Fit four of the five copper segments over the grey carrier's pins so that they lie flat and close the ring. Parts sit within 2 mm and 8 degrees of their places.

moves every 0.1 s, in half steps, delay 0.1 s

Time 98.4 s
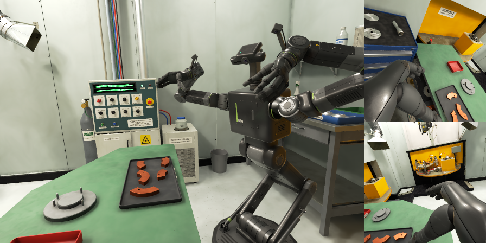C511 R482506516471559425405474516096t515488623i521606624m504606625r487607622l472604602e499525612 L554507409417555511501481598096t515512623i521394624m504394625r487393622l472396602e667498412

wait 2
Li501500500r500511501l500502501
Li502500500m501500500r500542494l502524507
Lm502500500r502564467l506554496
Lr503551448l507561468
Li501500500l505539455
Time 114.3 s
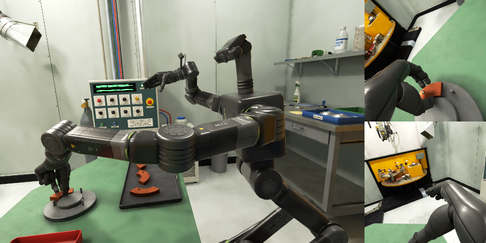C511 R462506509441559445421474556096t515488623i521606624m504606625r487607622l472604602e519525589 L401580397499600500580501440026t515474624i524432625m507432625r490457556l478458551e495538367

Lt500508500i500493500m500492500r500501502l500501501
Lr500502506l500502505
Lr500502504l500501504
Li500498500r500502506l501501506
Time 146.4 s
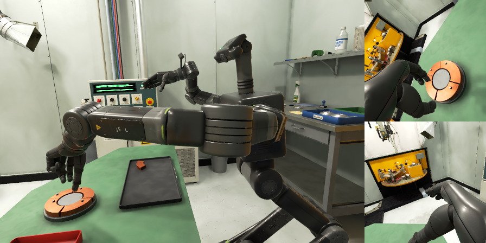C511 R462506509441559445421474556096t515488623i521606624m504606625r487607622l472604602e519525589 L421562377479598493574511433043t515482625i523424626m506424625r490459566l478460559e522521340

L532432434486500542500l501501501
L529462444486500540500
L525484455486500540500
L518496472489500535500
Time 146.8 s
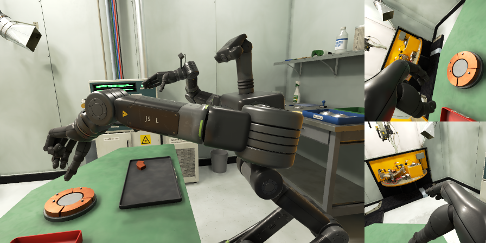C511 R462506509441559445421474556096t515488623i521606624m504606625r487607622l472604602e519525589 L426548364454587484569524432043t515482624i523424626m506424625r490459566l479461560e537523332

L512500486490500527500
L507500497494502515500
hold
hold
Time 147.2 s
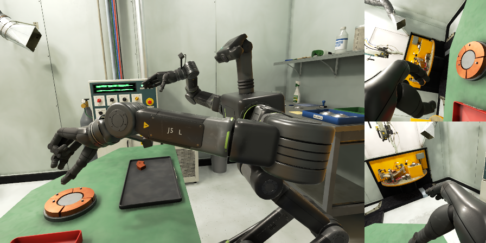C511 R462506509441559445421474556096t515488623i521606624m504606625r487607622l472604602e519525589 L428547360438576479563532430043t515482624i523424626m506424625r490459566l479461560e545527329

hold
L502498500
hold
hold
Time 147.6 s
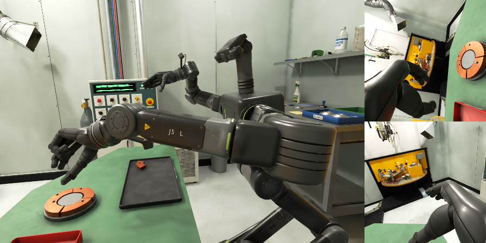C511 R462506509441559445421474556096t515488623i521606624m504606625r487607622l472604602e519525589 L428548360438575479563532429043t515482624i523424626m506424625r490459566l479461560e545527329

hold
hold
hold
hold
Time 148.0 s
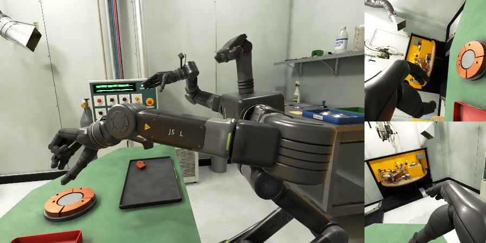C511 R462506509441559445421474556096t515488623i521606624m504606625r487607622l472604602e519525589 L428548360438575479563532429043t515482624i523424626m506424625r490459566l479461560e545527329

done
